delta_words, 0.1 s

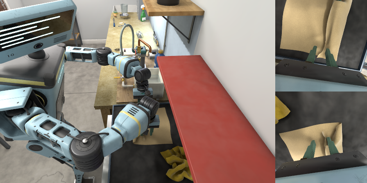R 49 719 471, -1 100 -1, -100 -2 -6, 38. L 34 710 642, 2 95 -31, -100 0 -6, 30. Base. Camera 746, 0 67 74, 100 0 0

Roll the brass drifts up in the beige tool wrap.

R up 13 away 1 tipaway 0 open 33 L left 19 up 23 away 12 tipaway 2 B500500500
